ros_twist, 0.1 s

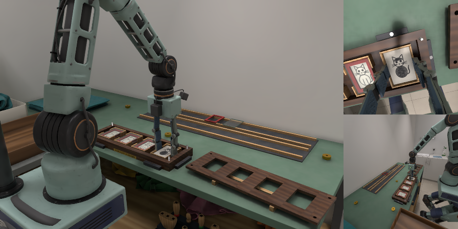R 395 9 40, 0 0 -100, 0 -100 0, 55. Base. Camera -336 -601 512, 73 58 -35, 61 -79 -3

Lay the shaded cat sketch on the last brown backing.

twist: {linear: {x: 0.000, y: -0.001, z: -0.007}, angular: {x: 0.00, y: 0.00, z: 0.00}}
gripper: {position: 0.047}
cmd_vel: {linear: {x: 0.000, y: 0.000}, angular: {z: 0.00}}
